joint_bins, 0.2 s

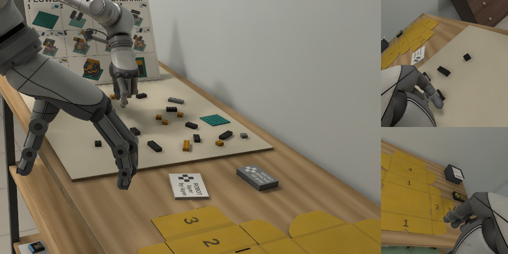R joints 60 110 -47 117 -86 61 -148, 492 -400 280, 0 0 -100, 100 0 0, 104, tips 9 -10 133, 25 112 135, 7 113 135, -11 113 131. L joints -3 92 -7 124 113 -51 -46, 444 409 62, 1 -2 -100, -37 93 -3, 33, tips 14 -17 125, 16 -85 127, 6 -47 80, -11 -44 71. Torso joints 670. Base. Camera 619 -997 598, 2 92 -39, 100 2 8

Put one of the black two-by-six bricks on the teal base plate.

128 128 128 128 128 128 128 255 128 128 128 128 128 128 128 128 128 128 128 128 113 129 135 124 136 126 107 82 128 128 128 128 128 128 128 128 128 128 128 128 128 128 128 128
